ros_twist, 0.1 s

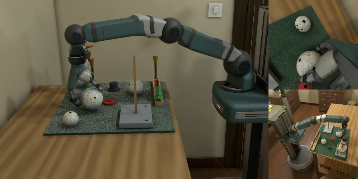R 658 183 68, -58 -15 -80, 77 20 -60, 76, tips 15 2 124, 21 93 126, 4 94 125. Base. Camera 467 1360 517, 2 -94 -34, -100 -1 -3

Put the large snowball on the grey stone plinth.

twist: {linear: {x: -0.023, y: 0.013, z: -0.007}, angular: {x: 0.00, y: 0.00, z: 1.15}}
gripper: {position: 0.061}
thumb: {thumb_x: 0.000, thumb_y: 0.000, thumb_z: 0.000}
index: {index_x: 0.000, index_y: 0.000, index_z: 0.000}
middle: {middle_x: 0.000, middle_y: 0.000, middle_z: 0.000}
cmd_vel: {linear: {x: 0.000, y: 0.000}, angular: {z: 0.00}}
